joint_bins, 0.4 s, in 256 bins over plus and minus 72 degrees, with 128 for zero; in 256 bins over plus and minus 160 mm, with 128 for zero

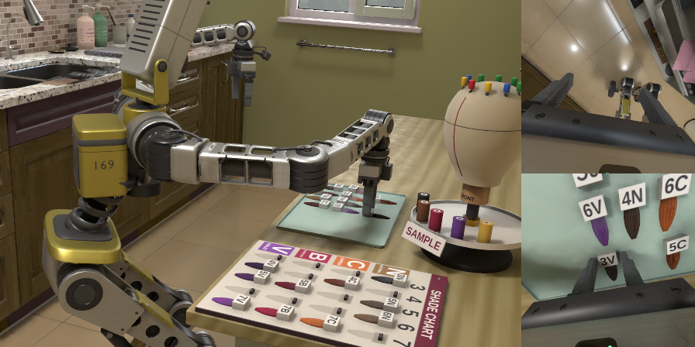R joints 91 37 -80 72 -93 100 -104, 546 -236 27, 1 1 -100, 66 75 1, 39. L joints 148 57 -128 93 119 -102 29, 405 343 180, 0 0 -100, 0 -100 0, 110. Torso joints 223. Base. Camera -238 -1503 568, 35 89 -31, 94 -35 5

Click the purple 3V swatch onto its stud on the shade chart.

127 128 128 128 128 128 128 91 128 128 128 128 128 128 128 255 128 128 128 128
